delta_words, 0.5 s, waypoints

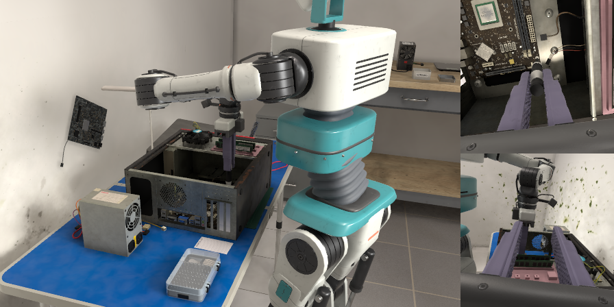R 122 386 1603, -49 -1 -87, -87 0 49, 42. L 4 579 1329, 1 100 0, 37 0 93, 17. Base. Camera 739, 0 38 93, 100 -1 0

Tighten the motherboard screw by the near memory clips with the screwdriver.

R right 0 L right 1 down 5 tipaway 0 close 17 B500500500
